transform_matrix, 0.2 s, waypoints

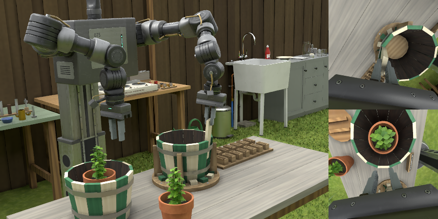R 461 -281 277, 1 1 -100, -100 0 -1, 30. L 579 113 259, -11 -3 -99, -95 -28 11, 11. Base. Camera 1523 -1237 684, -64 73 -22, 76 65 -4
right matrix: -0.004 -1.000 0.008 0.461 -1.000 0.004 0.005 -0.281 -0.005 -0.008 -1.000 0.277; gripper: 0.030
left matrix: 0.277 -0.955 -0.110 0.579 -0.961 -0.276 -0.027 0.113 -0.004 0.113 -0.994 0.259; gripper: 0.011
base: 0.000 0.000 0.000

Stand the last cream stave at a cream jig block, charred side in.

right matrix: -0.004 -1.000 0.008 0.460 -1.000 0.004 0.005 -0.281 -0.005 -0.008 -1.000 0.277
left matrix: 0.276 -0.953 -0.122 0.580 -0.961 -0.274 -0.034 0.113 -0.001 0.127 -0.992 0.218; gripper: 0.000
